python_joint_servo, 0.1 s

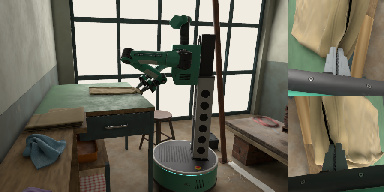R joints 46 73 -80 139 16 -30 -28, 439 -172 822, 58 61 -54, 53 22 82, 2. L joints 94 -10 -126 130 -145 108 69, 390 -41 822, 84 -4 -55, -54 -21 -81, 3. Torso joints 551. Base. Camera 203 1714 1225, 9 -97 -25, -100 -10 1
right.servo_j([0.794, 1.275, -1.398, 2.435, 0.282, -0.521, -0.480])
right.gripper.move(0.002)
left.servo_j([1.640, -0.168, -2.197, 2.274, -2.536, 1.880, 1.212])
left.gripper.move(0.003)
torso.move(0.551)
base.move(0.000, 0.000, 0.000)

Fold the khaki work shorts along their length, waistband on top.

right.servo_j([0.786, 1.278, -1.400, 2.436, 0.270, -0.523, -0.480])
right.gripper.move(0.020)
left.servo_j([1.628, -0.181, -2.207, 2.266, -2.545, 1.891, 1.222])
left.gripper.move(0.020)
